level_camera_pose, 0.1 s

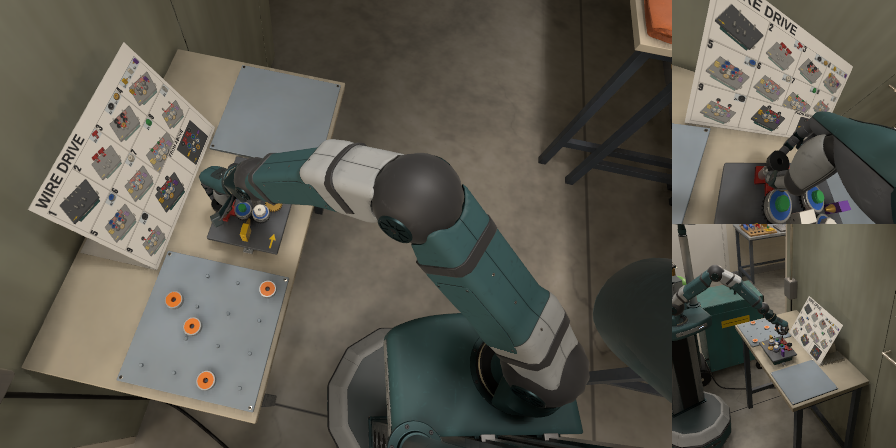R -219 847 409, -10 99 -10, -69 0 72, 15, tips 15 26 124, 15 68 125, 7 44 63. Base. Camera 1827, 4 92 39, 100 -5 0
R445712352490599490431500572015t500500500i500500500m500500500 B500500500

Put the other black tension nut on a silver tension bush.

R445712352488599488432501573001t501507498i501493498
